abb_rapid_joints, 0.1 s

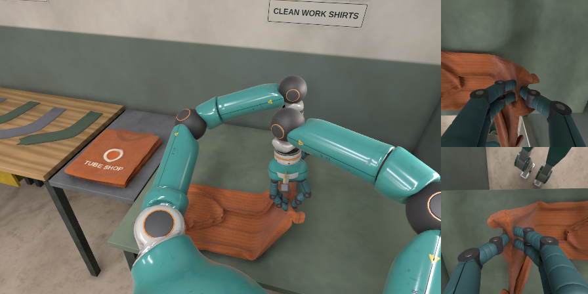R joints 158 28 -88 85 -55 94 145, 390 96 231, 7 -13 -99, -54 83 -14, 2, tips 0 -15 145, 12 4 146, -12 4 146. L joints 125 69 -61 91 -74 105 -2, 540 188 230, 7 -11 -99, 54 -83 13, 2, tips 0 16 145, 12 -4 146, -12 -3 146. Torso joints 349. Base. Camera -84 -139 787, 56 57 -60, 71 -70 0
T_ROB_R: MoveAbsJ [158.4,27.9,-88.0,85.0,-54.6,93.6,144.6], vmax, fine, tool0;
T_ROB_R: g_MoveTo 2.1;
T_ROB_R: Set_thumb [0.0,-15.4,144.6];
T_ROB_R: Set_index [11.5,3.7,146.1];
T_ROB_R: Set_middle [-11.5,4.0,146.1];
T_ROB_L: MoveAbsJ [124.7,69.1,-60.6,90.6,-73.8,104.6,-2.0], vmax, fine, tool0;
T_ROB_L: g_MoveTo 2.3;
T_ROB_L: Set_thumb [0.0,15.9,144.6];
T_ROB_L: Set_index [11.5,-3.8,145.9];
T_ROB_L: Set_middle [-11.5,-3.1,145.9];
Set_torso [349.2];
Set_base [0.0,0.0,0.0];

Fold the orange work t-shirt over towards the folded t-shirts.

T_ROB_R: MoveAbsJ [158.6,27.5,-87.9,84.7,-54.5,93.7,144.7], vmax, fine, tool0;
T_ROB_R: g_MoveTo 0.0;
T_ROB_R: Set_thumb [0.0,16.1,126.7];
T_ROB_R: Set_index [11.5,-20.3,131.7];
T_ROB_R: Set_middle [-11.5,-21.4,131.4];
T_ROB_L: MoveAbsJ [124.5,69.6,-60.4,90.9,-73.7,104.5,-2.0], vmax, fine, tool0;
T_ROB_L: g_MoveTo 0.0;
T_ROB_L: Set_thumb [0.0,-15.1,126.6];
T_ROB_L: Set_index [11.5,20.1,132.0];
T_ROB_L: Set_middle [-11.5,21.6,131.4];
Set_base [-2.7,3.2,0.0];
